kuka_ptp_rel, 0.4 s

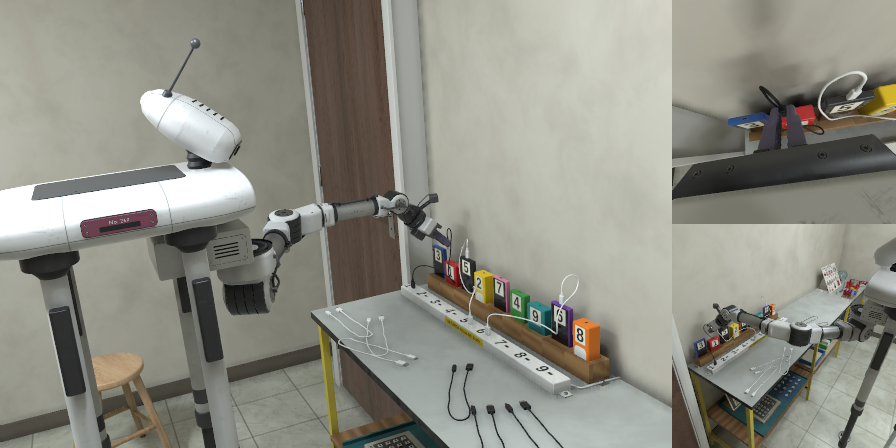R joints -65 98 95 64 -99 -43 -1, 945 349 190, 72 2 -69, 2 -100 0, 9. Torso joints 612. Base. Camera -58 -1470 822, 33 91 -26, 93 -36 -10

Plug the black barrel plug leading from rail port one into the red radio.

PTP_REL {A1 0.49, A2 -1.77, A3 1.13, A4 1.14, A5 2.32, A6 3.09, A7 -1.45}
GRIP(0.0)
